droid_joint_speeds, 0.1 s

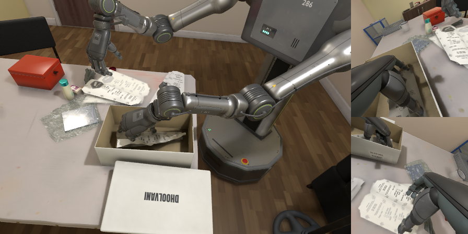R joints 47 34 78 43 -107 -11, 721 -396 852, -30 -8 -95, 87 39 -31, 76, tips 12 -9 147, 25 84 149, 5 85 149, -15 82 144, -33 82 131. L joints 55 -10 56 17 -72 -6, 784 -102 755, -11 -18 -98, -85 53 0, 77, tips 18 10 148, 25 -122 149, 7 -48 76, -12 -44 70, -25 -45 64. Torso joints 609. Camera 997 336 1367, -46 -49 -74, -78 62 7

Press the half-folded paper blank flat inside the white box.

[0.00, 0.00, 0.00, 0.00, 0.00, 0.00, 0.34, 0.000, 0.000, 0.000, 0.000, 0.000, 0.000, 0.000, 0.000, 0.000, 0.000, 0.000, 0.000, 0.000, 0.000, 0.000, -0.01, 0.01, -0.12, 0.02, 0.13, -0.05, 0.33, 0.000, 0.000, 0.000, 0.000, 0.000, 0.000, 0.000, 0.000, 0.000, 0.000, 0.000, 0.000, 0.000, 0.000, 0.000, 0.000]
